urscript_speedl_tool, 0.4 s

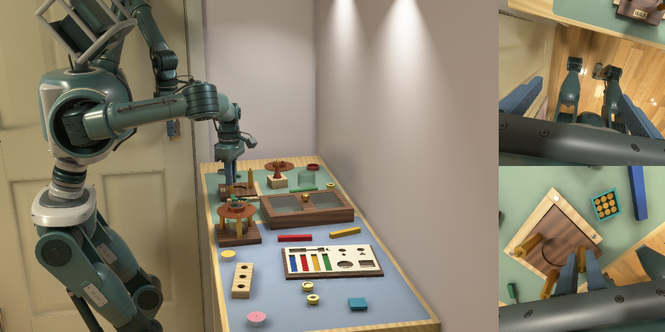R -76 670 1785, 0 100 0, -42 0 -91, 13. L -265 533 1911, 0 100 0, 13 0 -99, 110. Base. Camera 1594, -1 33 94, 100 3 0

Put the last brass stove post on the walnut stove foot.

speedl(in_tool([0.000, 0.001, 0.000, -0.01, 0.01, 1.60]), a=5) # right
rq_move(234) # right
speedl(in_tool([0.000, 0.000, 0.000, 0.00, 0.00, 0.00]), a=5) # left
rq_move(0) # left
set_base([0.000, 0.000, 0.000])
